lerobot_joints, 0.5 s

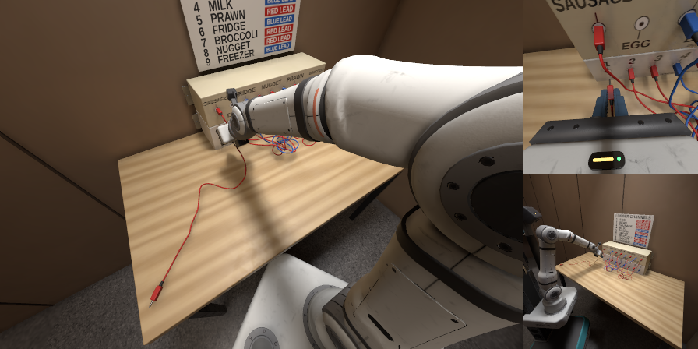R joints -57 7 115 3 15 -2, 369 483 100, 36 58 -73, 84 -55 -2, 11. Torso joints 286. Base. Head 26 52. Camera -8 183 491, 56 27 -78, 43 -90 0
{"j1.pos": -57.1, "j2.pos": 7.2, "j3.pos": 114.8, "j4.pos": 2.8, "j5.pos": 15.0, "j6.pos": -1.7, "grip.pos": 10, "t1.pos": 285.8, "forward.pos": 0.0, "left.pos": 0.0, "turn_left.pos": 0.0, "pan.pos": 25.8, "tilt.pos": 51.7}

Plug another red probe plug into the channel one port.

{"j1.pos": -57.2, "j2.pos": 12.6, "j3.pos": 113.5, "j4.pos": 2.5, "j5.pos": 10.7, "j6.pos": -1.9, "grip.pos": 0, "t1.pos": 285.9, "forward.pos": 0.2, "left.pos": 0.0, "turn_left.pos": 0.0, "pan.pos": 25.7, "tilt.pos": 51.7}
